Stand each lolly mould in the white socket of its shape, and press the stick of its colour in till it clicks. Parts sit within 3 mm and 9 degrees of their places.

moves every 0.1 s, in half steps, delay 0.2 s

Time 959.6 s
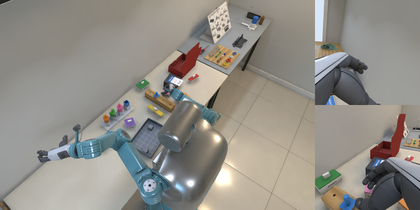C552 R521806526439574529543500590032t515523624i521570626m504571625e601792455 L391708359443553563574500567096t515512623i521394624m504394625e456741383

hold
hold
R476528513
R455554522
R450560525500502498500e449518506
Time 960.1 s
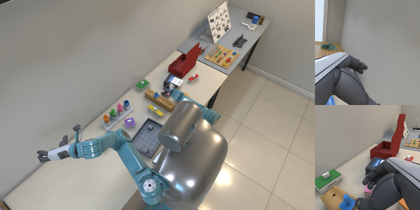C552 R519808526439574529543500590032t515523624i521570626m504571625e599793455 L391708359443553563574500567096t515512623i521394624m504394625e456741383

R458550520
R469538515500500500500
R479528509
R488514505
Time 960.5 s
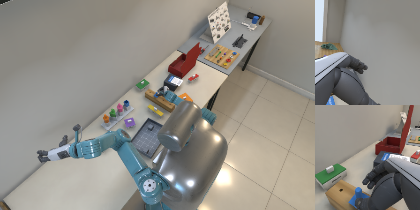C552 R511818531440575529544500590032t515523624i521570626m504571625e591795456 L391708359443553563574500567096t515512623i521394624m504394625e456741383

hold
R500500500
hold
hold
Rt500504500i500494500m500495500
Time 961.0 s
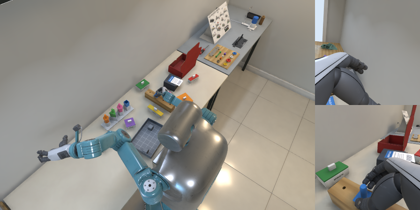C552 R509821531440574529543500590032t515523624i521570626m504571625e588797456 L391708359443553563574500567096t515512623i521394624m504394625e456741383

hold
Rt500504500i500494500m500495500
Rt500504500i500494500m500495500
Rt500504500i500494500m500495500
Rt500504500i500494500m500495500
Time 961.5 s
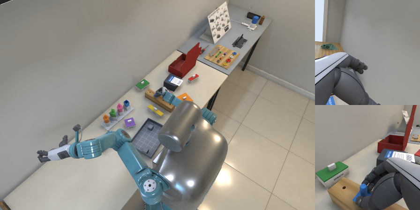C552 R509821531440574529543500590023t515527624i521564626m504565625e588797456 L391708359443553563574500567096t515512623i521394624m504394625e456741383

Rt500504500i500494500m500495500
Rt500504500i500494500m500495500
Rt500499500i500498499m500495500
Ri500499499m500495500
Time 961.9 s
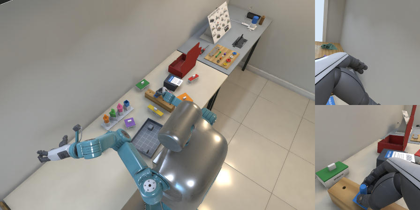C552 R509821531440574529543500590012t515531624i521558626m504559625e588797456 L391708359443553563574500567096t515512623i521394624m504394625e456741383

Rm500495500
Rt500506499i500496499m500500499
Rt500511497i500493498m500500498
Rt501513497i500493498m500499498
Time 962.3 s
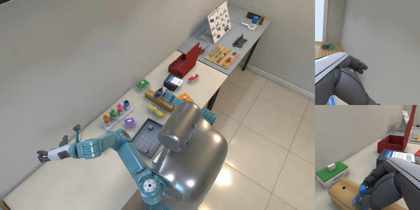C552 R509821532440574529543500590011t515529625i521556625m504555626e588797456 L391708359443553563574500567096t515512623i521394624m504394625e456741383

R500484500t501511497m500497499
R500454500t501509498i499493498
R498424501
R494404499t501509497i499492497e494476533
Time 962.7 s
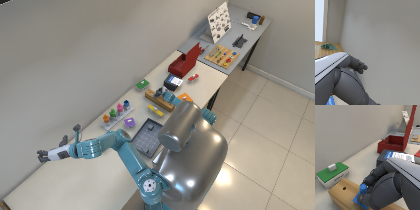C552 R509818531440574529543500590009t515532624i522556626m504556625e588796456 L391708359443553563574500567096t515512623i521394624m504394625e456741383

R478406490500502500500e474478537
R448420478t501511497e441486530
R419442469500504500500e413496519
R404460463500504500500e401498510
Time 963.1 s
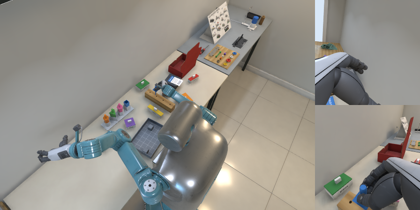C552 R506800530440574530544500590008t515532624i521555625m504555625e586792462 L391708359443553563574500567096t515512623i521394624m504394625e456741383

R399476460500504500500e397498501
R399484460500504500500e396494494
R397488459500506500500e398490488
R397490459e399484483
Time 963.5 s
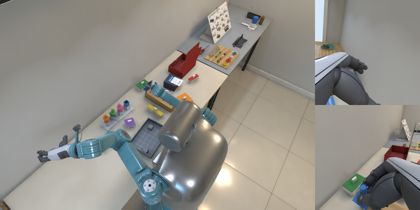C552 R486792522441574531547500588008t515532624i521555626m504555625e566792464 L391708359443553563574500567096t515512623i521394624m504394625e456741383

R397494459500504502500t502512497i499492497e405480478
R397498459500504502500e408474473
R407510462500504500500e419476471
R422524468500504500500i499491497e437482472
